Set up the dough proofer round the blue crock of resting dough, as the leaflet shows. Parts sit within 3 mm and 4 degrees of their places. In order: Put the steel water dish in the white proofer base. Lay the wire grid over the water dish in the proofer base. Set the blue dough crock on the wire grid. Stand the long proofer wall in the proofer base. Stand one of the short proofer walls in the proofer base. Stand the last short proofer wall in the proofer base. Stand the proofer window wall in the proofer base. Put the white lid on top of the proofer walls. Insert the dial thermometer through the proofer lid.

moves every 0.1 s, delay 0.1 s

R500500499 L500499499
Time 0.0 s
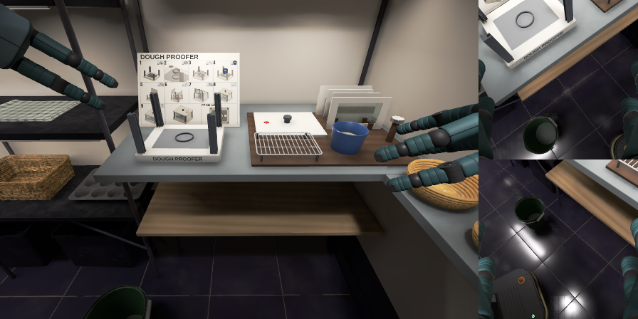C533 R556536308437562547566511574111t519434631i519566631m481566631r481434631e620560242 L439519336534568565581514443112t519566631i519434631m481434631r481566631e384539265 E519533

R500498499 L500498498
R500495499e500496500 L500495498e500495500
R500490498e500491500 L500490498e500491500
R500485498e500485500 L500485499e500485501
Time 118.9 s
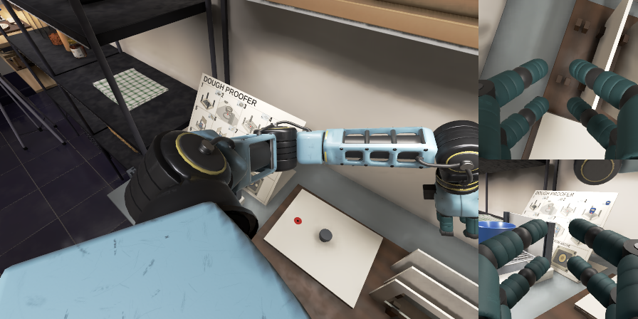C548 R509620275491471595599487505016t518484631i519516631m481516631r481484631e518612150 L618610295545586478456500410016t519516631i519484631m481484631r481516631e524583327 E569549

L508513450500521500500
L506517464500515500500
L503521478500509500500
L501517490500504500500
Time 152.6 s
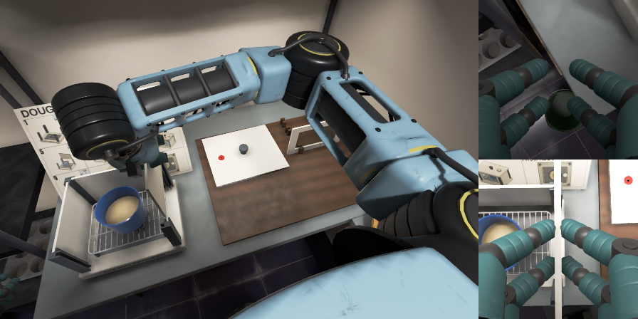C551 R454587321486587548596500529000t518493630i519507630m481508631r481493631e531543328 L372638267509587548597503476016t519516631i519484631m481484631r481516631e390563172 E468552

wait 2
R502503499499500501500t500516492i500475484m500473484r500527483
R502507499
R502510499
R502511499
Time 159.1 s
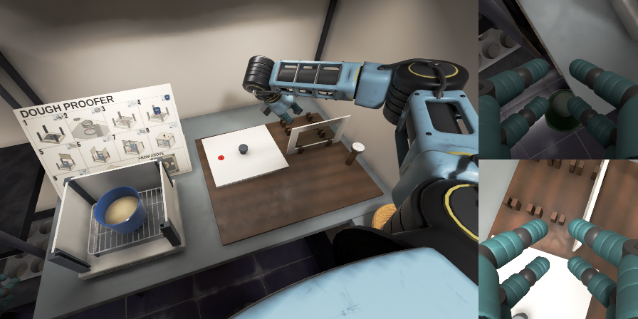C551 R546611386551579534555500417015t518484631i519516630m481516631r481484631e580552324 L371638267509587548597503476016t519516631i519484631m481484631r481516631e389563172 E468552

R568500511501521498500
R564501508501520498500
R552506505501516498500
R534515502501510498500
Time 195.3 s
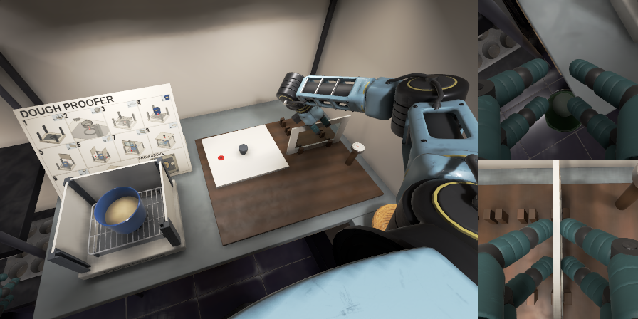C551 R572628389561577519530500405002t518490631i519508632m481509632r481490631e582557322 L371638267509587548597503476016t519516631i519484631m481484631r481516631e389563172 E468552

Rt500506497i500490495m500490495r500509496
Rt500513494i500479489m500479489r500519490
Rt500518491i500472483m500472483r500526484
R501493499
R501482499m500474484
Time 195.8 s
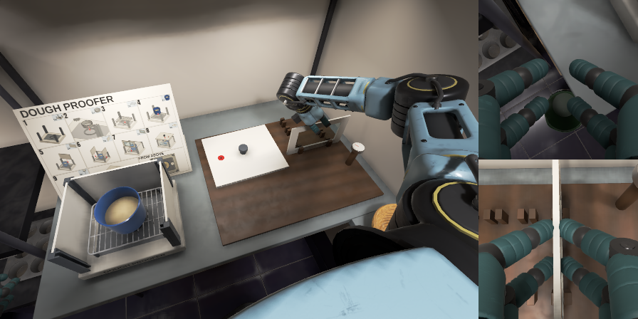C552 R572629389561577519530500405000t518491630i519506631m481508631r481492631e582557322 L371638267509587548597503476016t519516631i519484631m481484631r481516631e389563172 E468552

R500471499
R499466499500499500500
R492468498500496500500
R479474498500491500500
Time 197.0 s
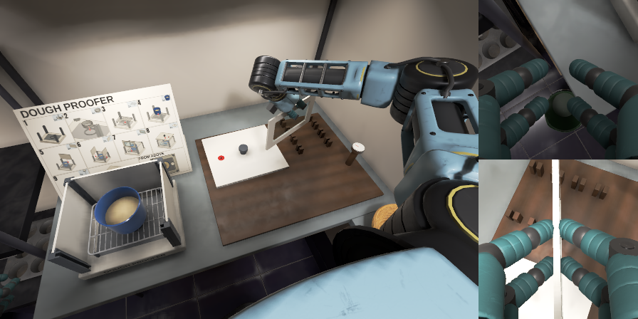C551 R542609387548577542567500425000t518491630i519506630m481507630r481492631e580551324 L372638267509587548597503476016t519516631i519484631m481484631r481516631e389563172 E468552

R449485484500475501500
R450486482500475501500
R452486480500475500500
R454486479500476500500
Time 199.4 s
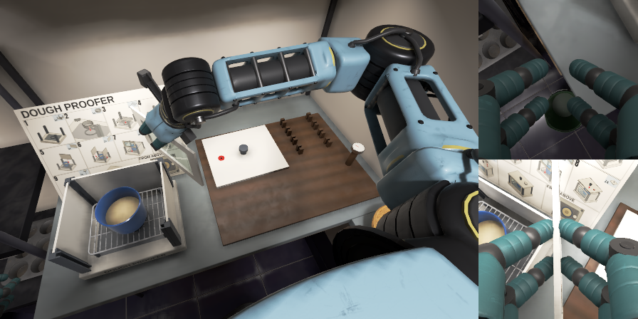C551 R457584333449577539561500580000t518491630i519506630m481507630r481492631e559542330 L372638267509587548597503476016t519516631i519484631m481484631r481516631e390563172 E468552

R474497470500475501500
R475498468500475501500
R477498466500476501500
R478499463500475501500
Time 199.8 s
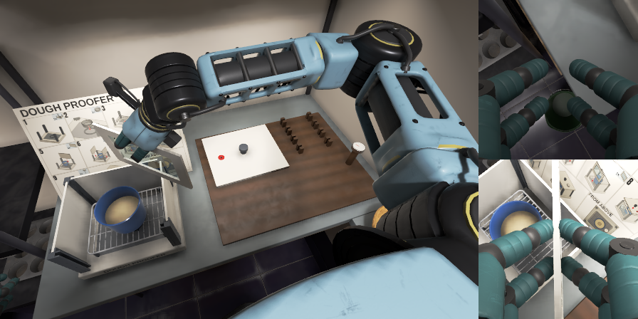C551 R449582324441577525539500592000t518491630i519506631m481507630r481493630e555541330 L372637267509587548597503476016t519516631i519484631m481484631r481516631e389562172 E468552

R479499462499475501500
R481500460499475500500
R482500458500476500500
R483500456500476501500
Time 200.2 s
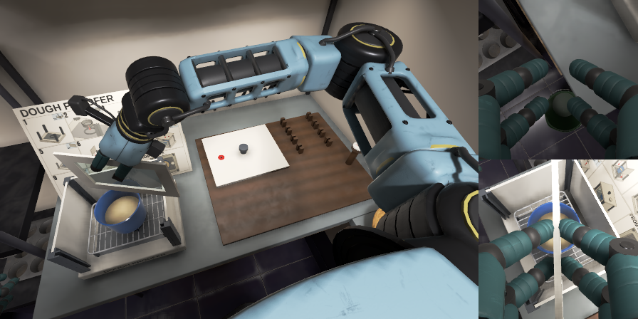C551 R440582309437577504507500600000t518491630i519506631m481507631r481493630e547542331 L372637267509587548597503476016t519516631i519484631m481484631r481516631e389562172 E468552

R485501456500476501500
R487503457499477501500
R490508464500481500500
R494514474500487500500
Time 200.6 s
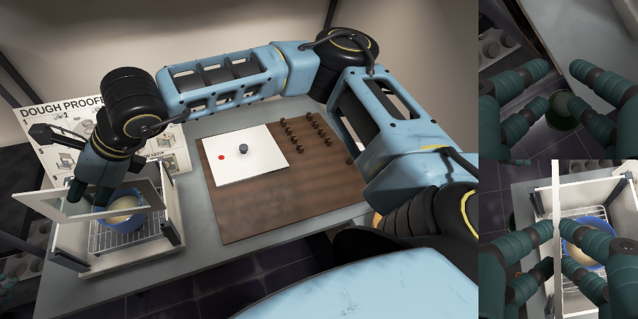C551 R434583294438577487480500598000t518491630i519506631m481507631r481493630e539544330 L372637267509587548597503476016t519516631i519484631m481484631r481516631e390562172 E468552

R498515485500493500500
R501510492
R502504497
hold
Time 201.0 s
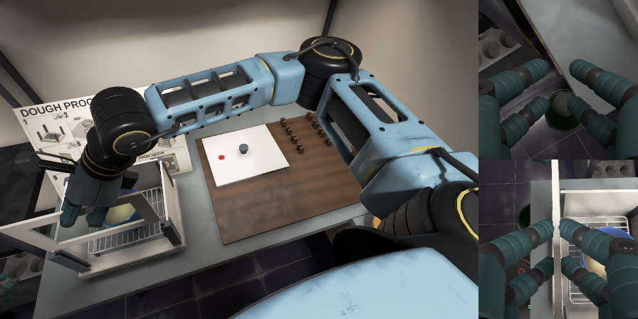C551 R433587289439577482471500596000t518491630i519506631m481507631r481493630e537546330 L372637267509587548597503476016t519516631i519484631m481484631r481516631e390562172 E468552

hold
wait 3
R503499500
hold
hold
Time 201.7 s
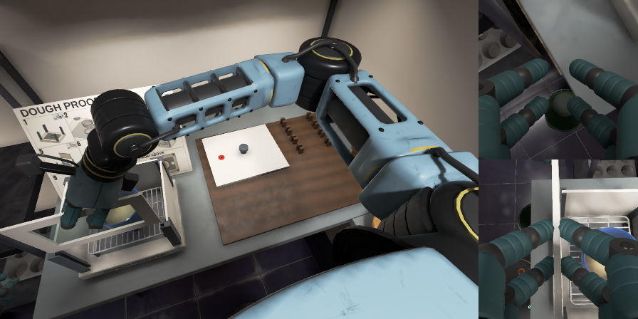C551 R433587289439577482471500596000t518491630i519506631m481507631r481493630e537546330 L372637267509587548597503476016t519516631i519484631m481484631r481516631e390562172 E468552

R502499500
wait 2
R502501500499500500500
R502504500498501500500
R502506500
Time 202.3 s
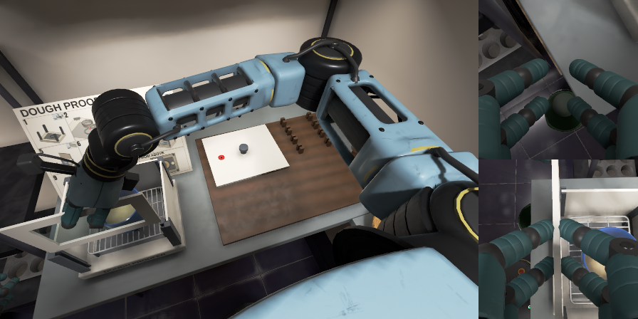C551 R433588289439577482471500596000t518491630i519506631m481507631r481493630e537547330 L372637267509587548597503476016t519516631i519484631m481484631r481516631e390562172 E468552

R502508500498501500500
R502508500
R502509500
R502509499
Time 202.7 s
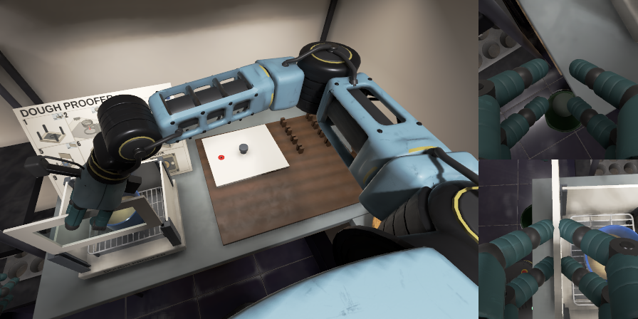C551 R433590289439577480472502596000t518491630i519506631m481507631r481493630e538548330 L372637267509587548597503476016t519516631i519484631m481484631r481516631e390562172 E468552

R502509499
Re500500500
hold
hold
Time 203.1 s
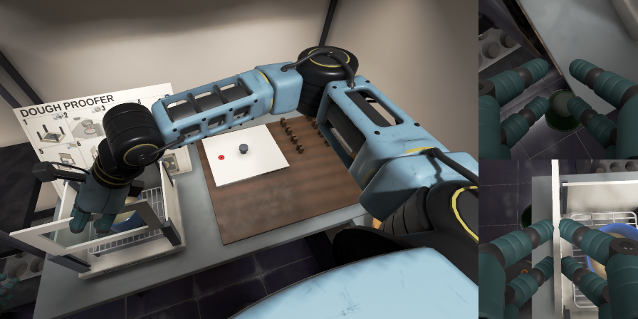C551 R433594289439577480472503596000t518491630i519506631m481507631r481493630e538549330 L372638267509587548597503476016t519516631i519484631m481484631r481516631e390563172 E468552

hold
hold
R502507500
R502515500
R502523499
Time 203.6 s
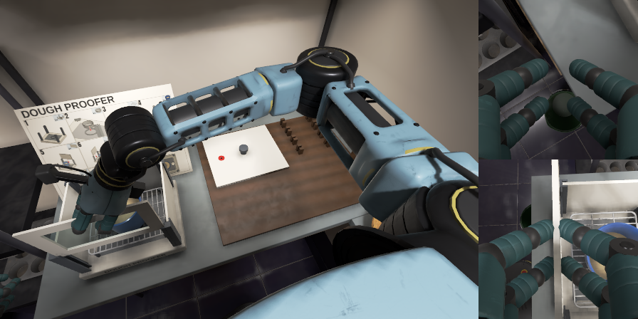C551 R433595289439577480472502596000t518491630i519506631m481507631r481493630e538550330 L372638267509587548597503476016t519516631i519484631m481484631r481516631e390563172 E468552

R502527499500501500500
R502531499
R502534500
R502535500
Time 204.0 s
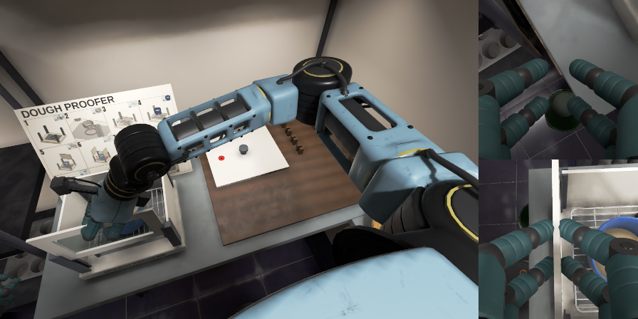C551 R433605289439577481473503596000t518491630i519506631m481507631r481493630e537556329 L372638267509587548597503476016t519516631i519484631m481484631r481516631e390563172 E468552

R502534499
R502530499
R502527499
R503523499
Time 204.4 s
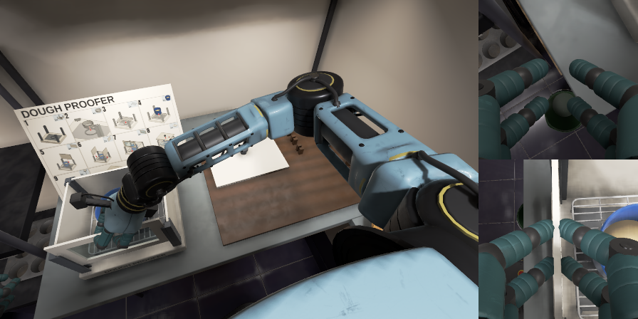C551 R433615289439577481473503596000t518491630i519506631m481507631r481493630e537560328 L372638267509587548597503476016t519516631i519484631m481484631r481516631e390563172 E468552

R502518500
R502514500
R502510500
R502506499
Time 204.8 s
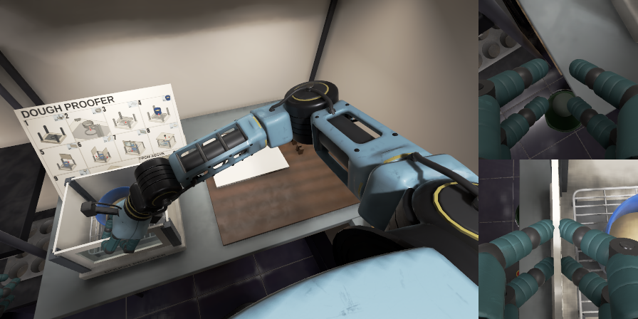C551 R433623289439577481473503596000t518491630i519506631m481507631r481493630e537564327 L372638267509587548597503476016t519516631i519484631m481484631r481516631e390563172 E468552

hold
hold
hold
R501500500t500512494i500480488m500480489r500520488
Rt500504498i500493497m500493497r500507497
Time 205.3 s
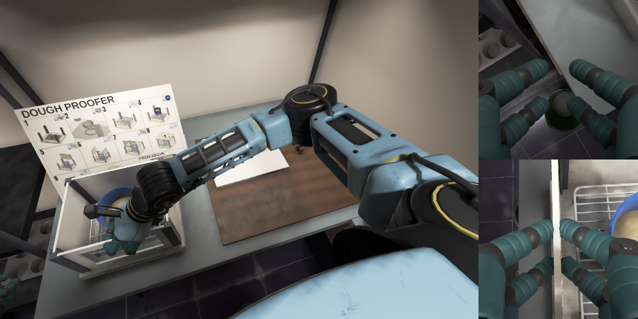C551 R433624289439577481473503596000t518491630i519507631m481508631r481492630e537565327 L372638267509587548597503476016t519516631i519484631m481484631r481516631e390563172 E468552

Rt500499500i500501500m500501500r500499500
Rt500497500i500503500m500503500r500497500
Rt500495500i500505500m500505500r500495500
Rt500482500i500520500m500518500r500482500
Rt500482500i500521500m500520500r500480500
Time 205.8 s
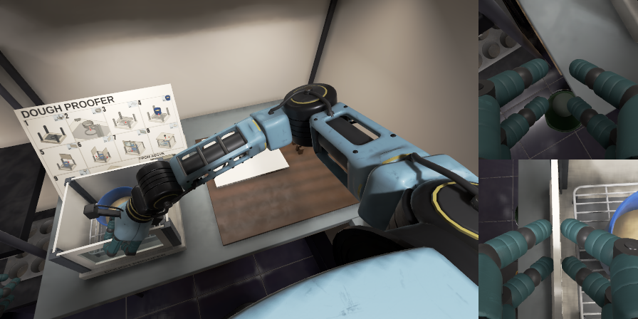C551 R433624289439577481473503596009t518486630i519511631m481512631r481488631e536565327 L372638267509587548597503476016t519516631i519484631m481484631r481516631e390563172 E468552

Rt500487500i500516500m500515500r500485500
hold
hold
R502498500
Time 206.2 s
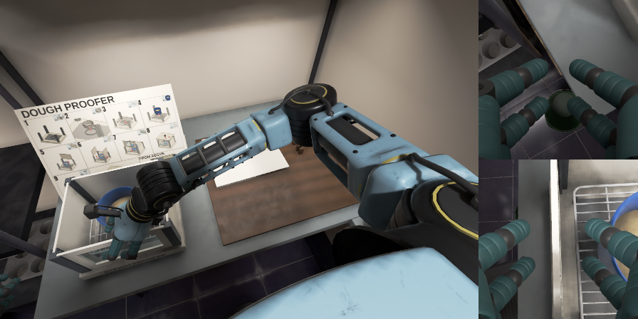C551 R433624289439577481473503596043t518470631i519530631m481529631r481470631e536565327 L372638267509587548597503476016t519516631i519484631m481484631r481516631e390563172 E468552

R502488500
R502477500
R502469500e499482504
R503468500500501500500e502480505
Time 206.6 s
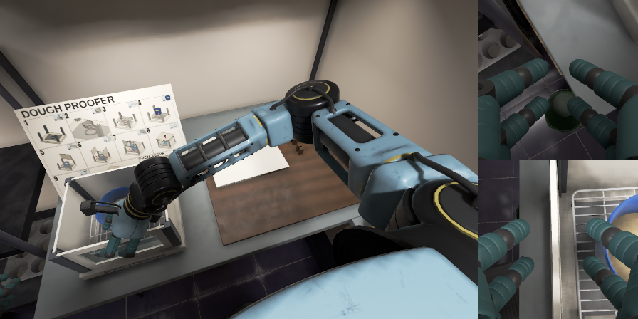C551 R433620289439577481473503596044t518470631i519530631m481530631r481470631e537563328 L372638267509587548597503476016t519516631i519484631m481484631r481516631e390563172 E468552

R507473506500506500500
R512481511500511499500
R517486518501517499500
R520488522500520498500
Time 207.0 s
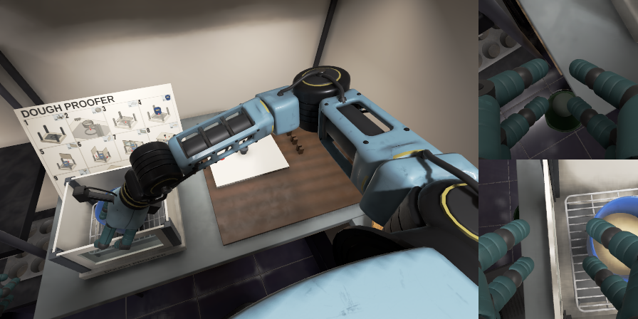C551 R436611292438577486481503598044t518470631i519530631m481530631r481470631e539558329 L372638267509587548597503476016t519516631i519484631m481484631r481516631e390563172 E468552

R522488525500523498500
R523489526500524498500
R523490525501524499500
R523492525501524499500
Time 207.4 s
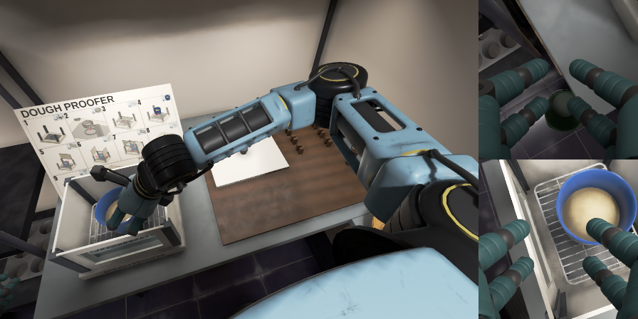C551 R443607302438579505511503599044t518470631i519530631m481530631r481470631e547556330 L372638267509587548597503476016t519516631i519484631m481484631r481516631e390563172 E468552

R523494526500524498500
R523497526500524498500
R523499526500524498500
R523500526500525498500
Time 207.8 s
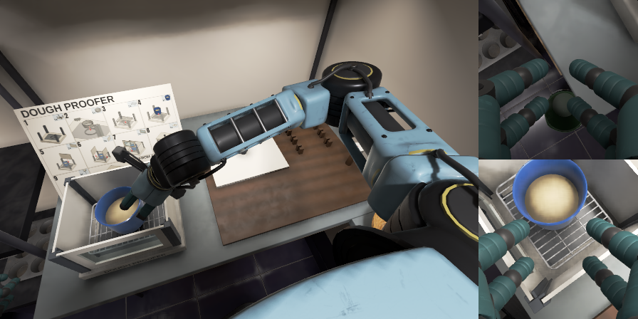C551 R450606310443580519534502594044t518470631i519530631m481530631r481470631e551556330 L372638267509587548597503476016t519516631i519484631m481484631r481516631e390563172 E468552

R522501526500525498500
R522502526500525498500
R522503526500524499500
R523504526500524499500
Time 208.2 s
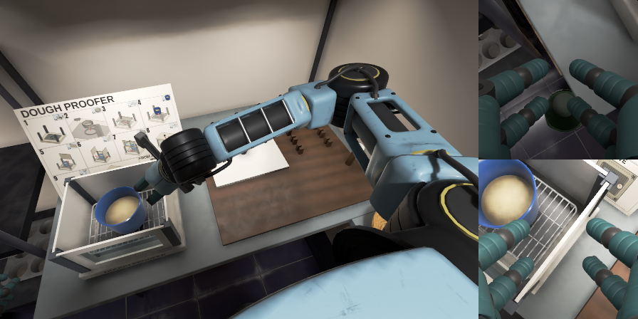C551 R457606319452581534560502580044t518470631i519530631m481530631r481470631e554557330 L372638267509587548597503476016t519516631i519484631m481484631r481516631e389563172 E468552

R523505526499524499500
R523506526499524498500
R523508526499524498500e502499500
R522510526499524498500e501501500
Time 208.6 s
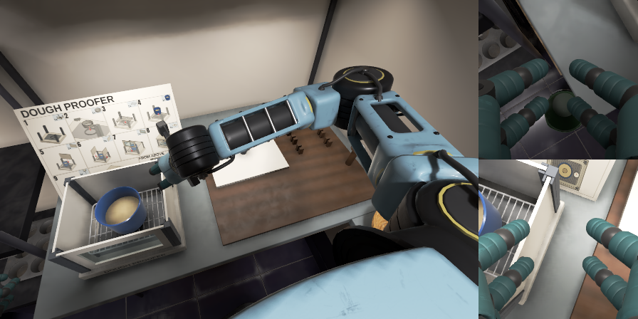C551 R465609329466582546582502558044t518470631i519530631m481530631r481470631e556558330 L372638267509587548597503476016t519516631i519484631m481484631r481516631e389563172 E468552

R522511527499525499500
R522512527499525499500
R523513527499525499500
R523513527499524499500
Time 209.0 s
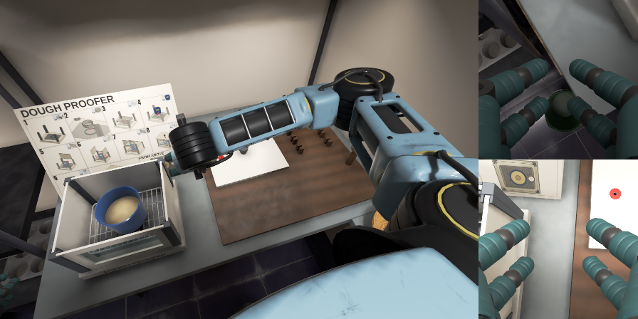C551 R472612338479583552594501535044t518470631i519530631m481530631r481470631e557558330 L372638267509587548597503476016t519516631i519484631m481484631r481516631e389563172 E468552

R523513526499524499500
R522513526499524499500
R522513527499524500500
R522514527499524500500
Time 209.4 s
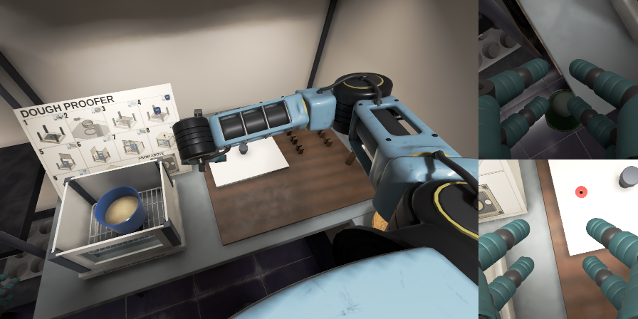C551 R480617348497584554600501504044t518470631i519530631m481530631r481470631e557561329 L372638267509587548597503476016t519516631i519484631m481484631r481516631e389563172 E468552

R522514527499524500500
R522513527499524500500
R523513527499524500500
R523513527499524500500
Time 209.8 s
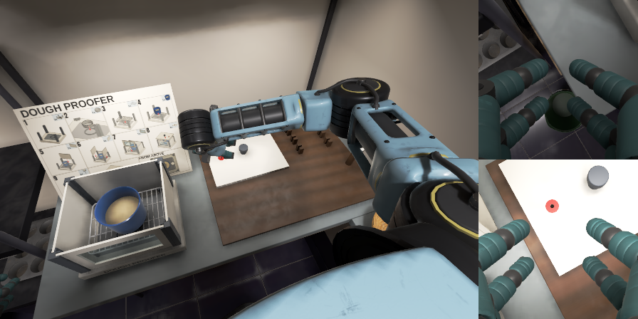C551 R487621356510585552598501480044t518470631i519530631m481530631r481470631e557562329 L372638267509587548597503476016t519516631i519484631m481484631r481516631e389563172 E468552

R523513527499524500500
R522513528499524500500
R522513527499524501500
R522514527499524501500
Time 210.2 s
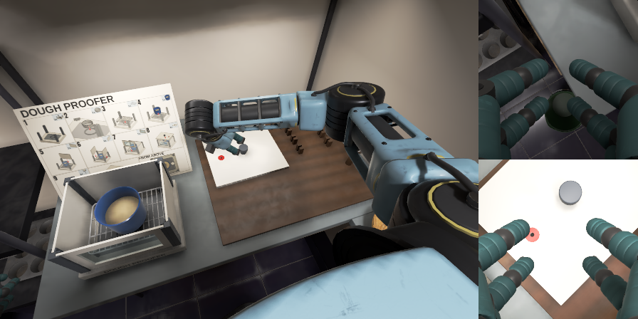C551 R495627367526586544586500450044t518470631i519530631m481530631r481470631e555565328 L372638267509587548597503476016t519516631i519484631m481484631r481516631e389563172 E468552

R523513527499524501500
R522513527499524501500
R522513526499523501500
R520514523500520501500
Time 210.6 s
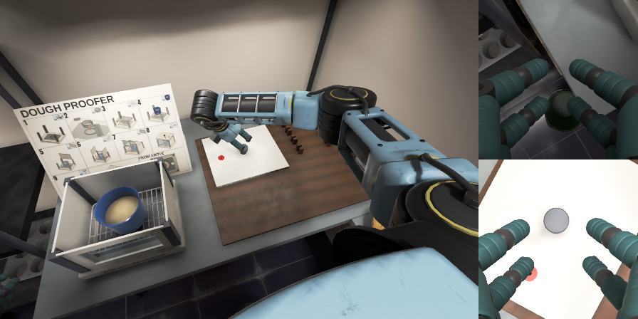C551 R503632376536587533569499427044t518470631i519530631m481530631r481470631e552567328 L372638267509587548597503476016t519516631i519484631m481484631r481516631e389563172 E468552

R514518516500514501500
R509521510500508501500
R505517504
R503509501501502500500
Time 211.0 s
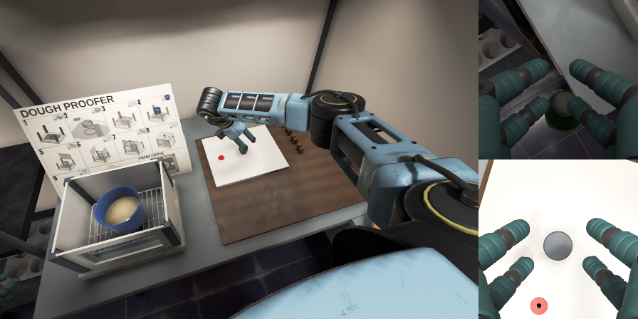C552 R506638380539588528559499419044t518470631i519530631m481530631r481470631e549569327 L372638267509587548597503476016t519516631i519484631m481484631r481516631e389562172 E468552

hold
hold
hold
R501508499
R501516499
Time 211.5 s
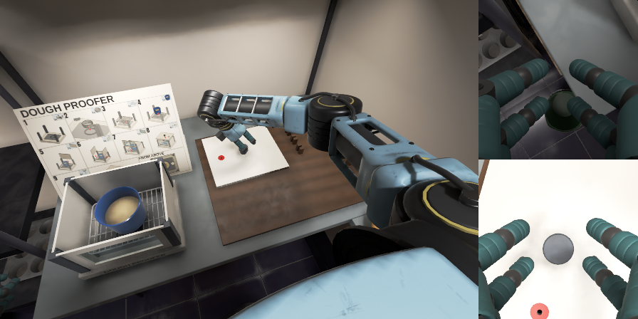C551 R506639381540587528558500419044t518470631i519530631m481530631r481470631e548570327 L372638267509587548597503476016t519516631i519484631m481484631r481516631e389562172 E468552

R501522499
R501521499
R501518499
R501514499
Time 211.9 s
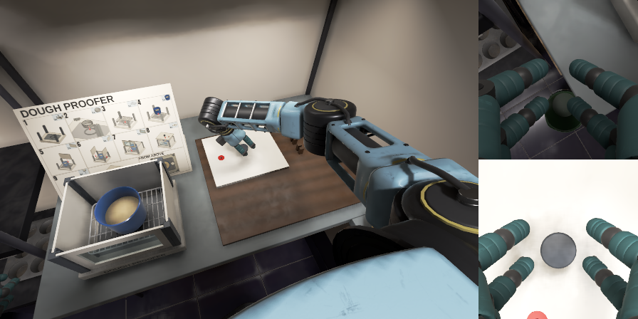C551 R506645381540587528558500419044t518470631i519530631m481530631r481470631e546572326 L372638267509587548597503476016t519516631i519484631m481484631r481516631e389563172 E468552

R501509499
hold
hold
hold
